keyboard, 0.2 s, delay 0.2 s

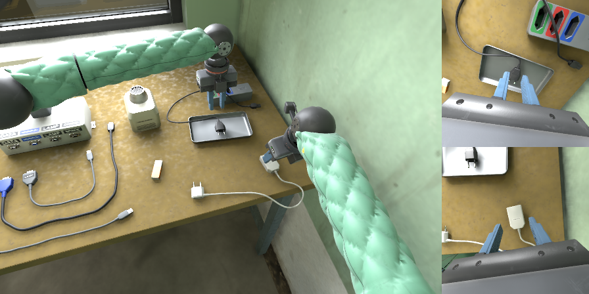R 177 611 468, -15 93 35, 92 0 39, 56. L 7 598 656, 1 100 -7, 95 1 31, 25. Camera 684, 3 78 63, 100 -3 0

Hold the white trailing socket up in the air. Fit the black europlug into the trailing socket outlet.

L> f1 e1
